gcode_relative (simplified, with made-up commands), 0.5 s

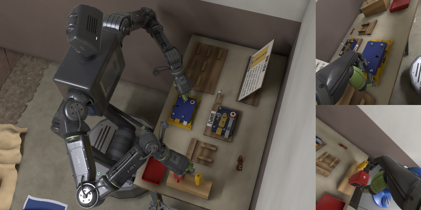R 475 -241 241, -1 0 -100, 100 -3 -1, 59, tips 15 10 124, 23 84 125, 6 84 125, -10 40 66, -22 39 60. L 344 176 42, -3 1 -100, -76 65 3, 11, tips 18 -28 107, 18 -65 108, 6 -43 73, -10 -41 63, -22 -39 56. Base. Camera 669 -725 1755, -22 42 -88, 94 33 -7

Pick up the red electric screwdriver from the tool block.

T1 G91 G1 X-3.3 Y1.1 Z-53.3 A-0.1 B0.1 C-0.5 S58.9
T2 G91 G1 X40.4 Y61.3 Z44.9 A-0.2 B-0.7 C0.1 S11.5
T2 M100 (middle) 0.0 -0.7 1.0
T2 M100 (ring) 0.1 0.4 0.9
T2 M100 (little) -0.2 0.0 2.3
